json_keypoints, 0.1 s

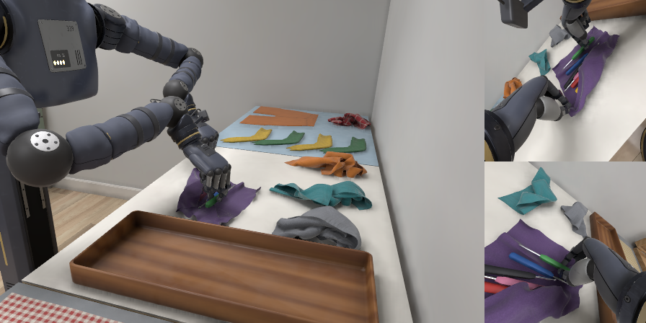R 515 -16 29, 2 0 -100, 98 -21 2, 0, tips 15 36 124, 16 58 124, 7 45 63, -10 43 56, -22 42 51. L 409 153 38, 4 -1 -100, -94 34 -4, 0, tips 10 -42 124, 17 -49 125, 7 -45 63, -10 -43 56, -22 -42 51. Base. Camera 781 -744 401, -25 91 -34, 96 28 4
{"right": {"points": [512.0, -15.7, 149.1, 504.9, -13.8, 28.9, 524.5, -17.9, 29.3], "thumb": [15.1, 36.5, 123.5], "index": [15.9, 58.2, 124.2], "middle": [6.8, 44.7, 62.9], "ring": [-10.2, 42.8, 55.6], "little": [-21.8, 41.8, 50.7]}, "left": {"points": [404.5, 154.3, 158.0, 399.7, 155.9, 37.7, 418.5, 149.2, 38.5], "thumb": [9.6, -41.6, 124.0], "index": [17.4, -48.6, 124.8], "middle": [6.6, -45.0, 62.5], "ring": [-10.1, -42.9, 55.7], "little": [-21.9, -41.9, 50.9]}, "base": [0.0, 0.0, 0.000]}

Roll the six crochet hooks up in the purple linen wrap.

{"right": {"points": [511.0, -16.4, 143.9, 503.9, -14.6, 23.7, 523.5, -18.7, 24.2], "thumb": [17.0, 47.5, 119.7], "index": [17.6, 47.1, 120.2], "middle": [6.7, 44.7, 62.8], "ring": [-10.3, 43.0, 55.3], "little": [-21.4, 41.8, 50.7]}, "left": {"points": [400.5, 153.6, 152.9, 395.5, 154.9, 32.5, 414.7, 149.4, 33.4], "thumb": [15.9, -57.0, 118.9], "index": [20.0, -32.8, 117.8], "middle": [6.6, -45.1, 62.5], "ring": [-10.6, -42.3, 56.1], "little": [-21.4, -41.6, 51.4]}}
